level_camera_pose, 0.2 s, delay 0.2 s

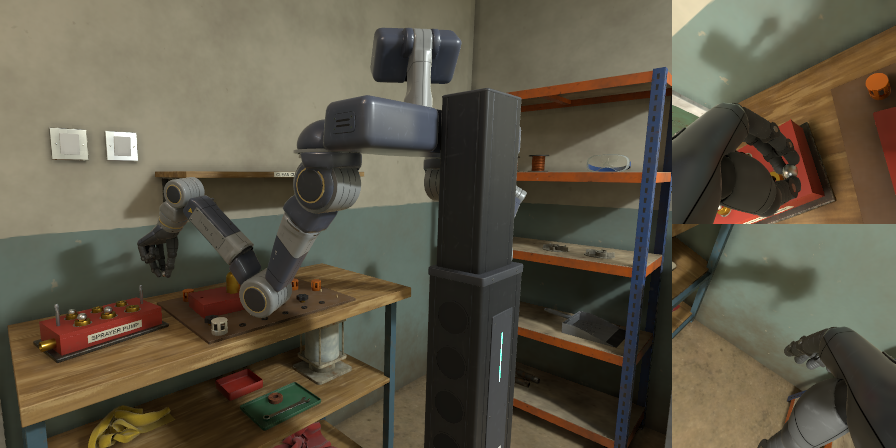R 532 284 1444, 0 100 0, -67 0 74, 96, tips 15 -12 123, 21 106 124, 4 106 125, -13 107 122, -28 104 102. L -441 254 983, 1 100 0, 86 -1 -51, 9, tips 15 -35 124, 24 -59 126, 6 -59 125, -10 -42 58, -22 -41 53. Base. Camera 398, 0 13 99, 100 0 0
R633571611500600500433500574096t500500500i500500500m500500500r500500500l500500500 L390564496501600500586499449009t500500500i500500500m500500500r500500500l500500500 B500500500

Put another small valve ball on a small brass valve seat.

L366564488500600500590500457000t500493498i499504498m500502499l501500500
